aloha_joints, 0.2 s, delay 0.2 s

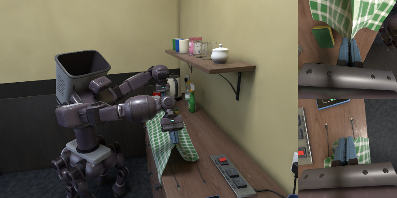R joints 140 38 -84 47 -119 90 82, 978 -134 1044, 47 -45 -76, -70 -72 0, 3. L joints -27 116 87 116 111 -97 0, 603 329 1040, 2 0 -100, -76 -65 -1, 3. Torso joints 64. Camera 1368 -771 1509, -60 73 -33, 79 62 -6
[-0.478, 2.030, 1.525, 2.018, 1.939, -1.686, -0.003, 0.03, 2.438, 0.664, -1.473, 0.823, -2.073, 1.574, 1.425, 0.03, 0.064]

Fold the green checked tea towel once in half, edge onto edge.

[-0.417, 2.081, 1.696, 2.139, 2.110, -1.793, 0.279, 0.06, 2.487, 0.842, -1.442, 1.066, -2.031, 1.688, 1.457, 0.06, 0.064]
